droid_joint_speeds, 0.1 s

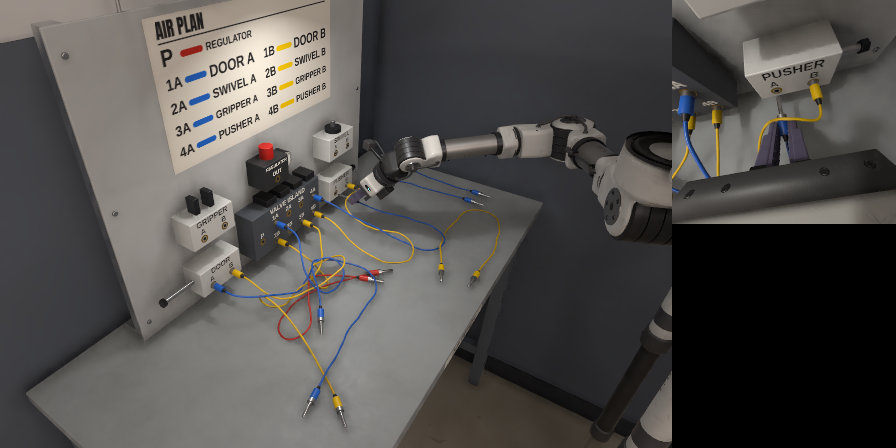R joints 66 84 -98 105 -128 54 50, 860 -110 908, 65 1 -76, 1 -100 0, 12. Torso joints 682. Base. Camera 288 804 1576, 47 -67 -57, -82 -57 0

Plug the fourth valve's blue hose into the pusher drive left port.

[-0.06, 0.00, 0.02, -0.07, 0.03, 0.00, -0.03, 1.00, 0.000, 0.000, 0.000, 0.00]
